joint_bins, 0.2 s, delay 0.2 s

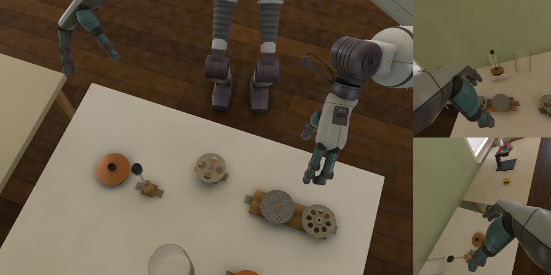R joints 117 79 -44 141 -108 108 -18, 584 -364 1140, 75 32 -58, 7 -91 -42, 119, tips 21 -14 152, 30 130 154, 6 130 155. L joints 107 55 -50 123 56 -83 65, 744 185 1042, 21 -23 -95, -98 -7 -20, 104, tips 22 4 153, 30 -122 155, 6 -120 154. Torso joints 291. Base. Camera 1139 17 2011, -40 -8 -92, -11 99 -4

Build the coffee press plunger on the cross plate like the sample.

128 128 128 128 128 128 128 255 128 128 128 128 128 128 128 128 128 130 116 119 109 133 128 97 220 128 130 128 128 130 128 128 128 128 128 128 128 128
